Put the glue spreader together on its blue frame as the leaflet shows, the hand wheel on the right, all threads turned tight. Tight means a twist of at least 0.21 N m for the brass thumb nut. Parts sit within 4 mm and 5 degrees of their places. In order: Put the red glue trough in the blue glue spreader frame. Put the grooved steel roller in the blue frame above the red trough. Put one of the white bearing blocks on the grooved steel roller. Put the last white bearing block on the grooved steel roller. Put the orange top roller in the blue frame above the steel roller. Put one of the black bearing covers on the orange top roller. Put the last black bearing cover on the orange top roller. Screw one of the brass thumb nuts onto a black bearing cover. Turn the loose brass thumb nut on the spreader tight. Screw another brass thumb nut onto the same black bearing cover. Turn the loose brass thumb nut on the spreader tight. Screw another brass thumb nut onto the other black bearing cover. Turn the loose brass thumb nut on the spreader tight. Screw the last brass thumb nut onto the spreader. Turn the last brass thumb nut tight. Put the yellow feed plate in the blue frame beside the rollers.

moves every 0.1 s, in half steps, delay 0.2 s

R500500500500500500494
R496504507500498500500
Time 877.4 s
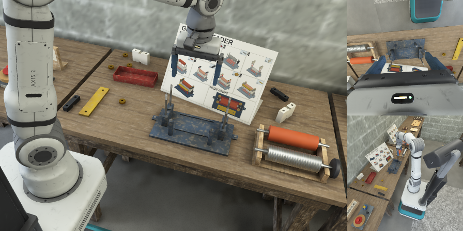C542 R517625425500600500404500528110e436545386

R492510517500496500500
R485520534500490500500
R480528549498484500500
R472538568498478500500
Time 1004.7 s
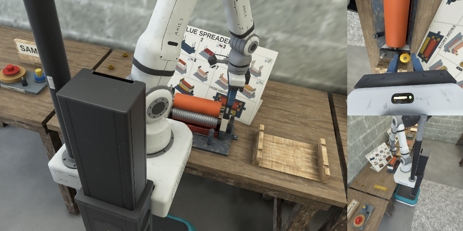C542 R555667454500600500499500600034e513531424

R500500500500376500500
R500500500500376500500
R500500500500376500500
R500500500500384500482
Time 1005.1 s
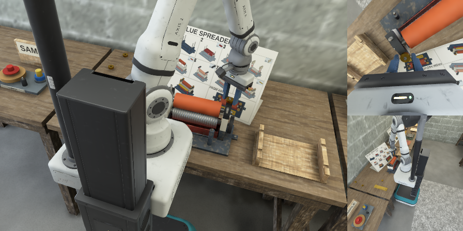C542 R555667454500600500416500554034e513531424

R500498500500424500500
R500498500500468500500
hold
hold
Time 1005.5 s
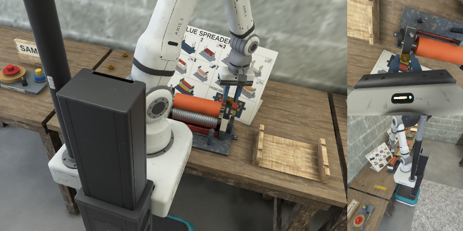C542 R555667454499600500400499493026e513531424

R502500498500500500500
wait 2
R502500498500542500500
R502500498500582500500
R502500498498604500500
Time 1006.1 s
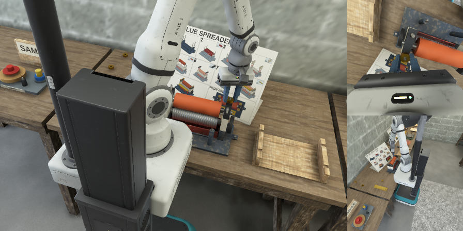C542 R555667454499600500400499492025e513531424

R500500498498606500500
R500500498498606500500
R500500500500606500500
R500500500500606500500
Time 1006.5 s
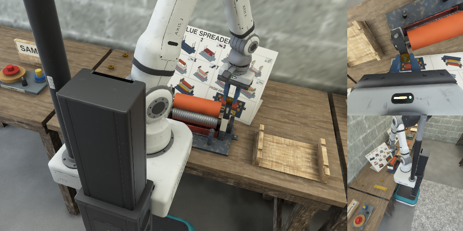C542 R555667454499600500419500559025e513531424

R500500500498604500500
R500500500498604500500
R500500500498600500500
R500500500500584500500
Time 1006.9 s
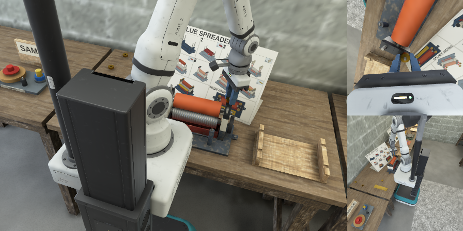C542 R555667454499600500480500598025e513531424

R500500500500566500500
R500500500500556500500
R500500500500554500500
R500500500498554500500
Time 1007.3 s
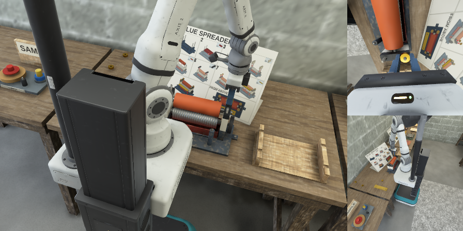C542 R555667454499600500535500594025e513531424

R500500500498554500500
R500500500500554500500
R500500500500552500500
R500500500500542500500
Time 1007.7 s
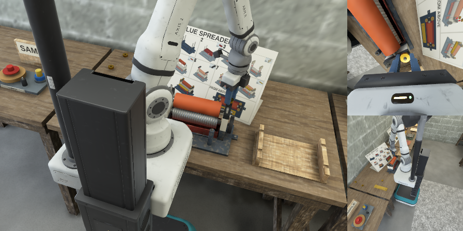C542 R555667454500600500570500571025e513531424

R500500500500530500500
R500500500500492500500
R500500500500482500500
hold
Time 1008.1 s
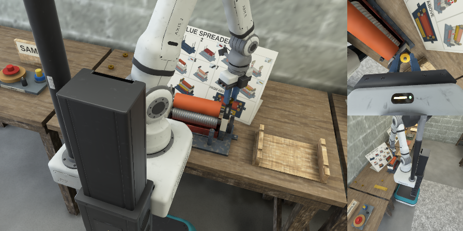C542 R555667454500600500583500556025e513531424

hold
hold
R500500500500498500510
R500500500500498500509
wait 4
